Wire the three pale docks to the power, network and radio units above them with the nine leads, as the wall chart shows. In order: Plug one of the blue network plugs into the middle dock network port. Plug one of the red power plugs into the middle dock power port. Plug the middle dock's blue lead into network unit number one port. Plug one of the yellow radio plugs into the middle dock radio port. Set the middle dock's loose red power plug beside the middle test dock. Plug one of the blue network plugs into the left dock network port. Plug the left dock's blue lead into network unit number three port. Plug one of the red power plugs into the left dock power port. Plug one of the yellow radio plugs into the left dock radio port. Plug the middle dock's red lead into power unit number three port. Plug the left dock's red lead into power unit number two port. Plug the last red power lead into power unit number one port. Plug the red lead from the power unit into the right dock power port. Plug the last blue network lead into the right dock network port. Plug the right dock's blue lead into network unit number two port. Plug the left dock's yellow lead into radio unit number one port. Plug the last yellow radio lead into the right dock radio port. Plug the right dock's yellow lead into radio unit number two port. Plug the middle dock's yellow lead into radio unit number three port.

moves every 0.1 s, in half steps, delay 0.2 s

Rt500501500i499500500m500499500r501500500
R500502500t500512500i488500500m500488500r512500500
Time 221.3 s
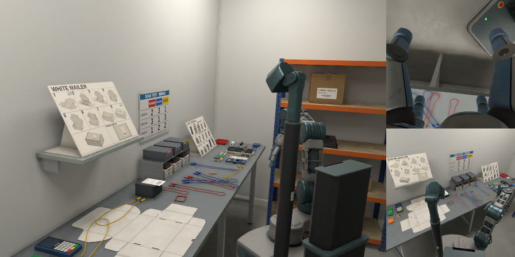C511 R624623674500600500416500446161t500407658i593500658m500593658r407500658e633566606

R500504500
R500504500t500511499i489500499m500489499r511500499
Rt500511499i490500499m500490499r510500499
Rt500512500i489500500m500489500r511500500
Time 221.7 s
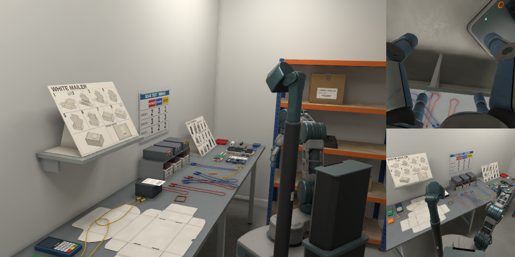C511 R624623674500600500416500446146t500418658i582500658m500582658r418500658e634567606

Rt500512500i488500500m500488500r512500500
Rt500513500i488500500m500488500r512500500
Rt500512500i488500500m500488500r512500500
Rt500512500i488500500m500488500r512500500
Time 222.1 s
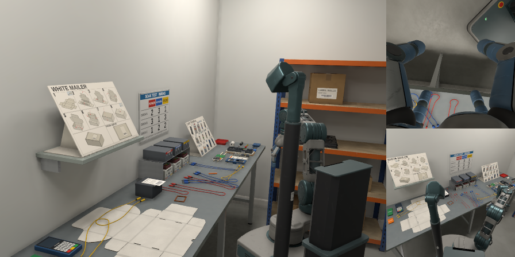C511 R624623674500600500416500446118t500433657i569500658m500569658r431500658e635567606

R500496500t500512500i488500500m500488500r512500500
R500484500t500512500i488500500m500488500r512500500e503486500
R500470500t500512500i488500500m500488500r512500500e506470501
R502454499t500512500i488500500m500488500r512500500e496454498
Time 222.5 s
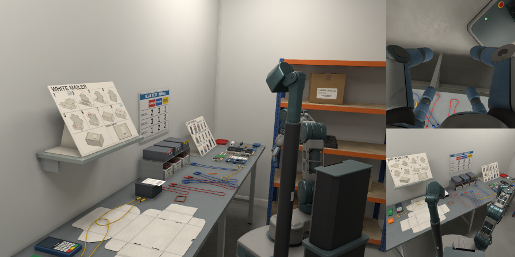C511 R624623674500600500416500446087t500449657i555500658m500555658r445500658e634567606

R500444500t500512500i488500500m500488500r512500500e481448494
R498446501t500512500i487500500m500487500r513500500e485450496
R500450500t500512500i487500500m500487500r513500500e494454499
R502454499t500512500i487500500m500487500r513500500e501456502
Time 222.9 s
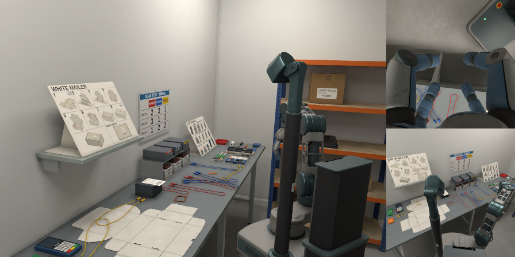C511 R624613674500600500416500445058t500464658i541500658m500541658r459500658e633558606

R500452500t500510500i487500500m500487500r513500500e500456500
R498454501t500505500i489500500m500489500r511500500e503456500
R500456500t500503500i494500500m500494500r506500500e504458502
R500464500t500503499i496500498m500496498r504500498e513464505
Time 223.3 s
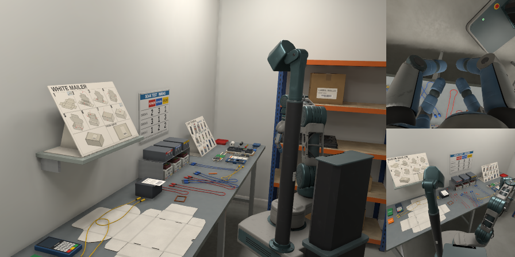C511 R624603674500600500416500446028t500479658i525500658m500525658r475500658e632548605

R500478500t500501500i498500500m500498500r502500500e517476507
hold
R500500500
hold
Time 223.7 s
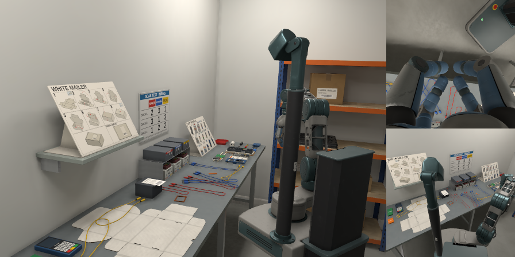C511 R624596674500600500416500446020t500481657i520500657m500520657r480500657e634540607

hold
hold
B500500499
B502500494
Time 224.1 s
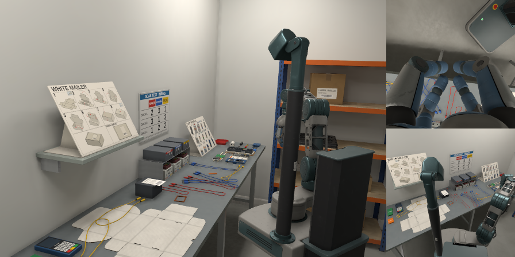C511 R624596674500600500416500446020t500480658i520500658m500520658r480500658e635540607

B505500485
B508500475
B511500466
R502500499 B514499459
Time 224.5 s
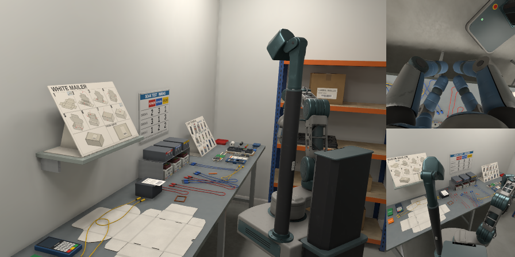C511 R627596675500600500415500448020t500480658i520500658m500520658r480500658e635540607

B517499452
B519499446
R501500502 B521499439
B522499433
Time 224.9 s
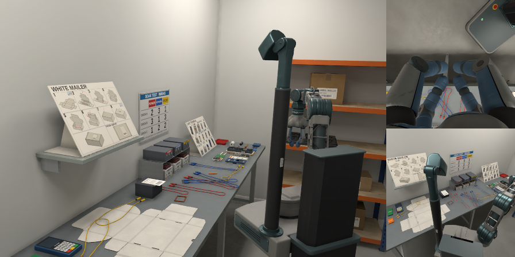C511 R640596677500600500408500460020t500480658i520500658m500520658r480500658e639540608

B524498429
B526498425
R500500500 B527498423
B527498421
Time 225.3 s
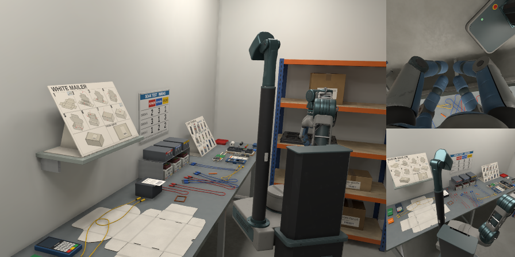C511 R661596677500600500402500480020t500480658i520500658m500520658r480500658e645540610

B527498420
B528498420
R500500500 B528498421
B527498422
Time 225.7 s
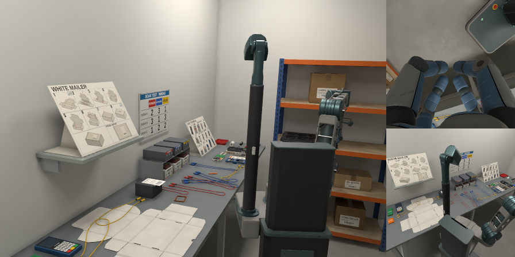C511 R685596671500600500400500504020t500480658i520500658m500520658r480500658e653540610

B525498425
B524498429
B523498434
B521498440
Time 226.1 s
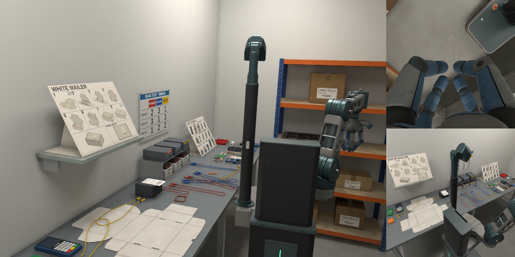C511 R706596660500600500404500528020t500480658i520500658m500520658r480500658e661540608

B519498446
B516499453
B514499461
R498500501 B511499468
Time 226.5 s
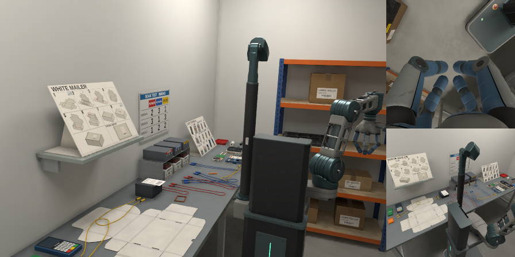C511 R720596648500600500411500545020t500480658i520500658m500520658r480500658e666540605

B508499475
B505499484
R498498501 B503499492
B504499500
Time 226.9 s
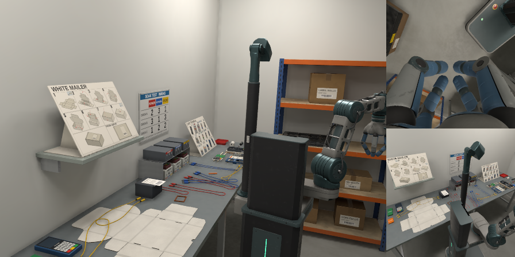C511 R726597642500600500415500553020t500480658i520500658m500520658r480500658e669540603

B510499508
B518500518
B527500528
R501500504 B535501535
